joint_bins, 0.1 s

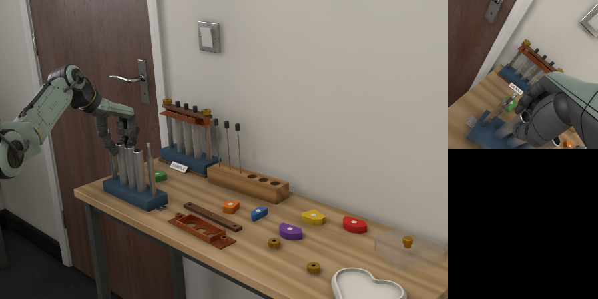R joints -41 19 88 -23 -72 32, 600 361 140, 8 -2 -100, 99 15 8, 17, tips 19 38 148, 31 73 150, 8 74 150, -13 52 68. Torso joints 759. Base. Camera -97 -1155 749, 53 77 -36, 81 -58 -5

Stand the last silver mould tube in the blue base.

128 128 127 128 128 128 39 128 128 128 128 128 128 128 128 128 128 128 128 128 128 128 128
